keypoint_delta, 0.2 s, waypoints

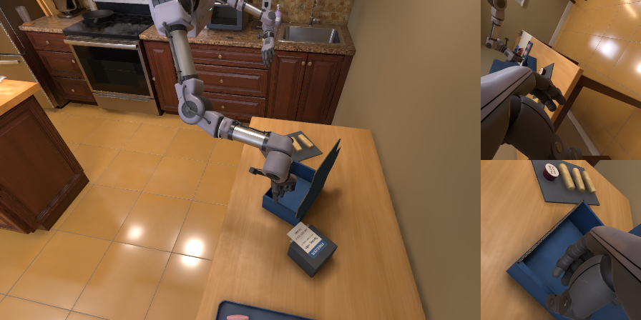R 141 741 552, -1 97 -23, 47 21 86, 22, tips 15 26 124, 22 65 126, 5 61 124, -12 42 58, -28 39 53. L 182 658 1523, 32 93 -19, 40 5 92, 63, tips 15 -9 124, 24 -87 126, 5 -87 125, -11 -40 65, -27 -37 59. Base. Camera 858, 0 71 71, 100 0 0

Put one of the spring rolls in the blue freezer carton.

R494480504491496485509503518t500490500i501510499m500513501r500498506l501499504 L504498500499500495501500504t500499500i500501500m500502500r500500502l500500501 B500500500
